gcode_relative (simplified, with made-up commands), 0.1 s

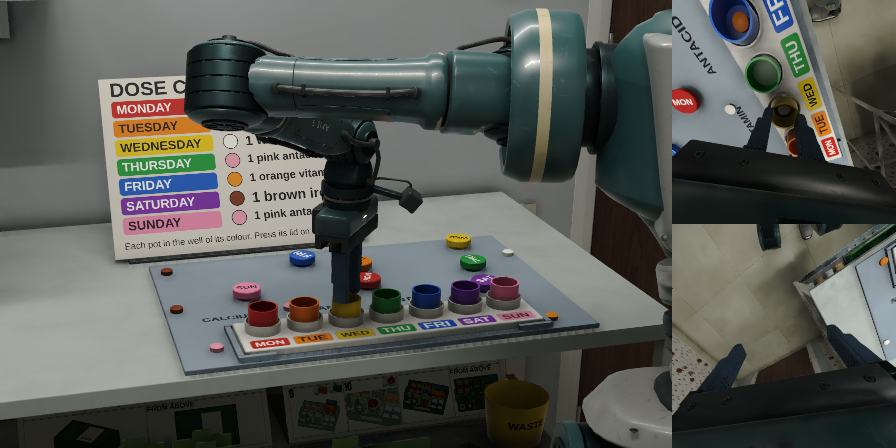R 396 -129 239, 0 0 -100, 0 100 0, 110. L 284 428 67, 1 0 -100, -95 30 -1, 30. Base. Camera -1117 333 641, 94 7 -32, 8 -100 1

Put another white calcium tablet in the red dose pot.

G4 P0
